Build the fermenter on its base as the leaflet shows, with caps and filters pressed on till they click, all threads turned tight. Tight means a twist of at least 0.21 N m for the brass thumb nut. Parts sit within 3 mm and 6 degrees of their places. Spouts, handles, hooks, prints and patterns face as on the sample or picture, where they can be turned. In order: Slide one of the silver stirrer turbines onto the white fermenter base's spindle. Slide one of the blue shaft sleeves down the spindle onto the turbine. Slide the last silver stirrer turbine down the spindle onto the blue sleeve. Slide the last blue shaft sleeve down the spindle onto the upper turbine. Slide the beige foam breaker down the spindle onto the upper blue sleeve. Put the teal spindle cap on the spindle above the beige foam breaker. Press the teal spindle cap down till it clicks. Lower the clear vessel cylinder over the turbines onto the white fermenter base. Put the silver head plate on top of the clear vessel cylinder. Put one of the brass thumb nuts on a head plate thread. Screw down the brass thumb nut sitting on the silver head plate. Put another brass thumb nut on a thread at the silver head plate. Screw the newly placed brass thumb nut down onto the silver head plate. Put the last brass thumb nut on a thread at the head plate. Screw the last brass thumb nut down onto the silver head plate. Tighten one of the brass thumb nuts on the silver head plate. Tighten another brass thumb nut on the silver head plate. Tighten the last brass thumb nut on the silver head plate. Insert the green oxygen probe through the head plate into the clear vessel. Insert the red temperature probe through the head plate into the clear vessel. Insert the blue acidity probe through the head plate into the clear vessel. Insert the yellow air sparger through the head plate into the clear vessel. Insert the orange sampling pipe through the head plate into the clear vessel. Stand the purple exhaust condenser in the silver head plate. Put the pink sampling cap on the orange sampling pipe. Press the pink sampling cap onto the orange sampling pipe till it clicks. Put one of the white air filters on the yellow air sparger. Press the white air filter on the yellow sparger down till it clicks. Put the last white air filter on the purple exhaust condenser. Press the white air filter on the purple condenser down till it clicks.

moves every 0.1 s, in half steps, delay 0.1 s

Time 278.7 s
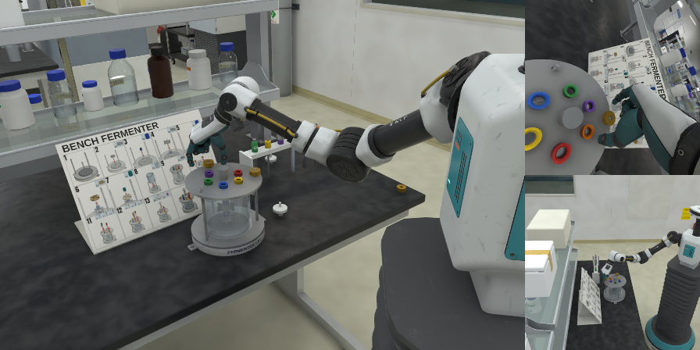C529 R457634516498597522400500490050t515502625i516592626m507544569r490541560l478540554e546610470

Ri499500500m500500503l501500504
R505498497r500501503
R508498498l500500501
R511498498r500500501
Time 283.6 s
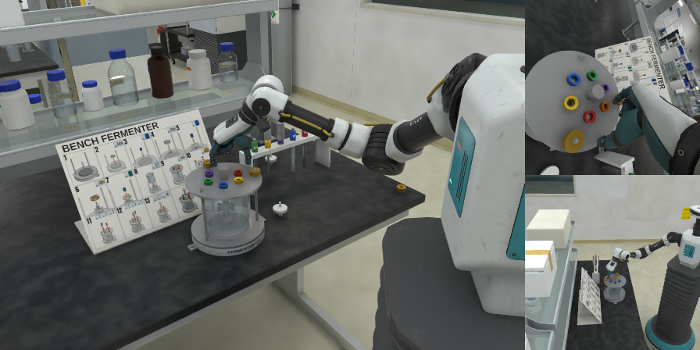C529 R472634514498597523400500491051t515500625i515590626m507544574r490540566l479539559e565612478

R479498501i499509499
R482498509i498509499
R485498514i497507499
R488496519i497504499
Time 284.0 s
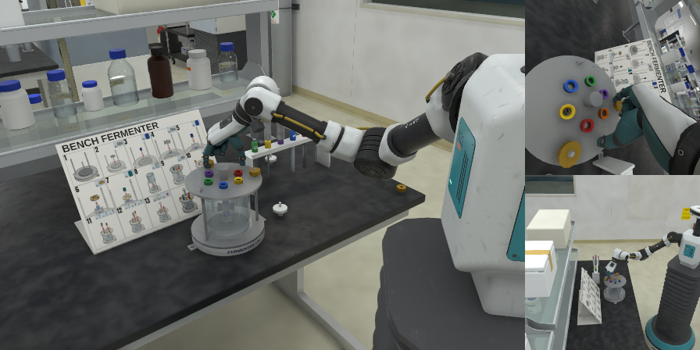C529 R468634514498597522401500490055t515500625i517597625m507544574r490540566l479539559e560612476

R494496520i497500499
R499496522i497497500
R504496521i497494500
R509494523i498493501
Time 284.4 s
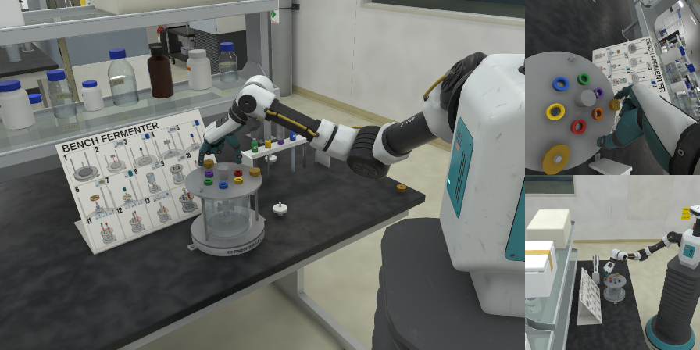C529 R466634517498597522401500490057t515500625i515602624m507544574r490540566l479539559e558611476

R514494519i499491501
R518496515i500489502
R521498508i500488502
R524498502i502488502
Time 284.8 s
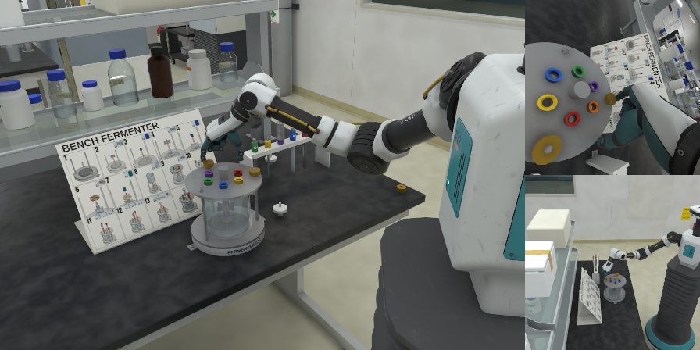C529 R468634521498597523400500490056t515500625i512599624m507544574r490540566l479539559e561610478

R522498494i503489502
R521498488i503492502
R516498483i503495501
R512498481i502501500
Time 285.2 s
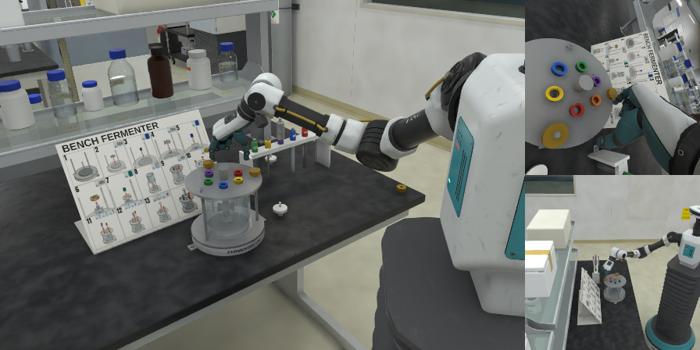C529 R472634521498597523400500491050t515500625i515587626m507544574r490540566l479539559e566610480

R508496479i500505500
R505496478i500507499
R501496478i499506499
R495496480i500506499
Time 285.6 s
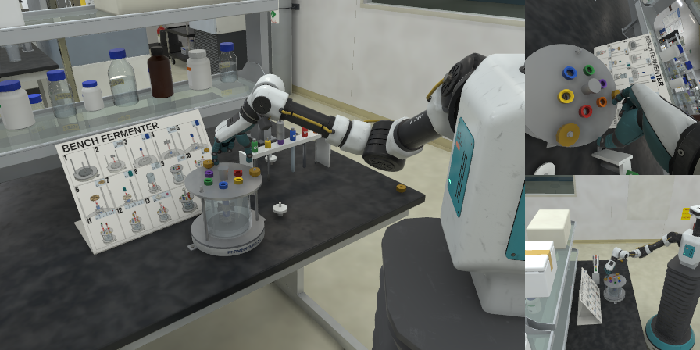C529 R474634517498597523400500491051t515500625i515590626m507544574r490540566l479539559e568611480

R490496480
R485496483i500506499
R482496485i500508499
R480498494
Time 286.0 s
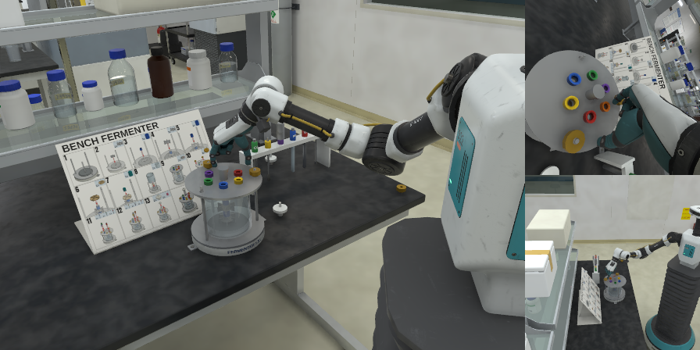C529 R472634514498597523400500491051t515500625i515590626m507544574r490540566l479539559e565612478

R479498501i499509499
R482498509
R483498515i497507498
R488498519
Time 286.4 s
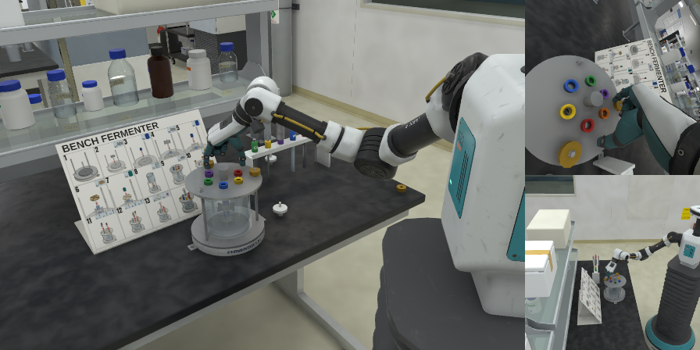C529 R468634514498597522401500490054t515500625i517596626m507544574r490540566l479539559e560613475

R494496520i497501499
R499496514i497498500
Ri497495501
Ri498493501
